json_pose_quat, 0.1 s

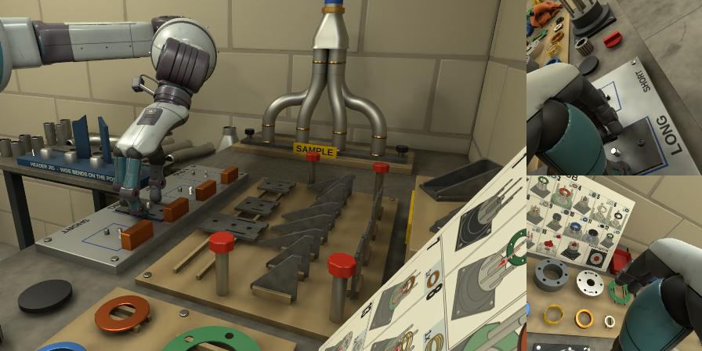R 671 -297 322, 0 0 -100, 93 -36 0, 119, tips 21 -14 152, 30 130 154, 6 130 155. L 631 137 29, 0 0 -100, -11 99 0, 38, tips 21 -29 153, 30 -84 155, 6 -91 154. Base. Camera 1069 -352 295, -38 87 -33, 91 40 2
{"right": {"position": [0.671, -0.297, 0.322], "rotation": [0.000, -0.824, -0.566, -0.001], "gripper": 0.119, "thumb": [0.021, -0.014, 0.152], "index": [0.030, 0.130, 0.154], "middle": [0.006, 0.130, 0.155]}, "left": {"position": [0.631, 0.137, 0.029], "rotation": [0.003, 0.057, -0.998, 0.001], "gripper": 0.038, "thumb": [0.021, -0.029, 0.153], "index": [0.030, -0.084, 0.155], "middle": [0.006, -0.091, 0.154]}, "base": [0.000, 0.000, 0.000]}

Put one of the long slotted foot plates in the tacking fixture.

{"right": {"position": [0.672, -0.297, 0.322]}, "left": {"position": [0.631, 0.137, 0.027], "gripper": 0.035, "thumb": [0.022, -0.029, 0.153], "index": [0.030, -0.087, 0.154]}}
